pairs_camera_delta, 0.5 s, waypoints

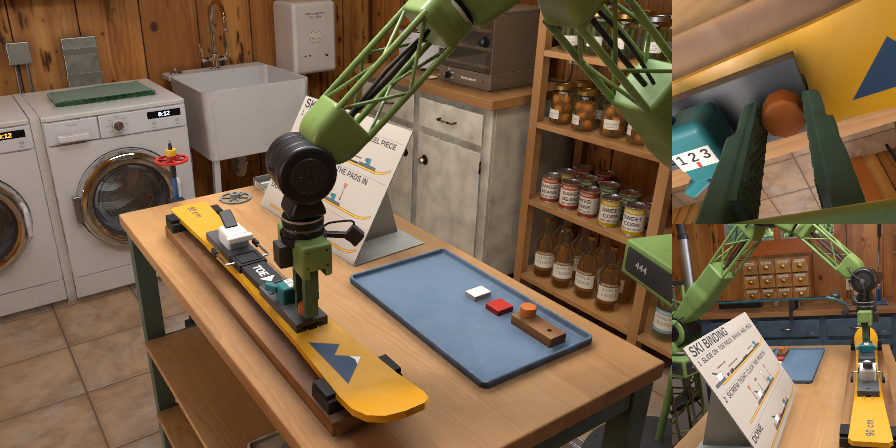R -46 139 1035, 2 91 40, 40 36 -84, 26. Base. Camera 1487, -2 -91 -40

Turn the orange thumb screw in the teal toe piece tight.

position x=+0 y=+0 z=+0 rotation rx=+1.0 ry=+41.0 rz=+18.1 grip=-9 | base forward=+0 left=+0 turn_left=+0.0
